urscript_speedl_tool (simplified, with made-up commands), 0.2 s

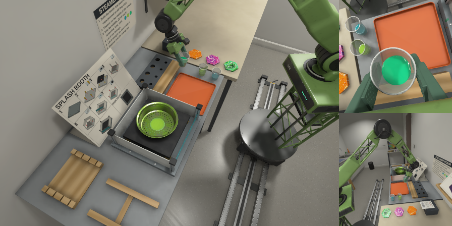R 97 755 815, 44 87 -21, -43 0 -90, 53. Base. Camera 938, 1 84 54, 100 -2 0

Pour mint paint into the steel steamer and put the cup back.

speedl(in_tool([0.031, 0.212, -0.056, 0.01, -0.20, 0.00]), a=5)
rq_move(148)
set_base([0.000, 0.000, 0.00])
